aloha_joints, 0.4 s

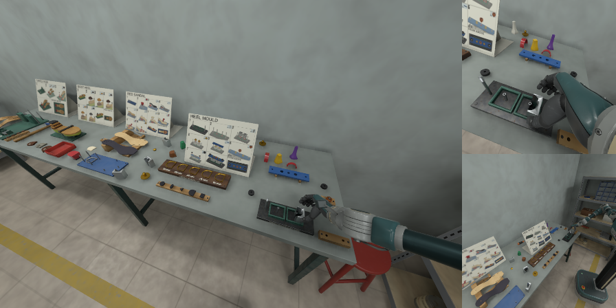R joints 44 90 -83 118 -165 24 -70, 440 -330 88, 18 39 -90, 92 -40 1, 68, tips 15 5 125, 21 88 125, 4 88 126, -12 88 122, -28 90 109. Torso joints 755. Base. Camera 136 -12 684, 75 -5 -66, -7 -100 0
[0.762, 1.570, -1.445, 2.056, -2.871, 0.428, -1.224, 0.71, 0.015, 0.005, 0.125, 0.021, 0.088, 0.125, 0.004, 0.088, 0.126, -0.012, 0.088, 0.122, -0.028, 0.090, 0.109, 0.755, 0.000, 0.000, 0.000]

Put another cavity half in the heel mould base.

[0.838, 1.558, -1.369, 2.201, -2.753, 0.769, -1.132, 0.71, 0.015, 0.005, 0.125, 0.021, 0.088, 0.125, 0.004, 0.088, 0.126, -0.012, 0.088, 0.122, -0.028, 0.091, 0.109, 0.751, 0.000, 0.000, 0.000]
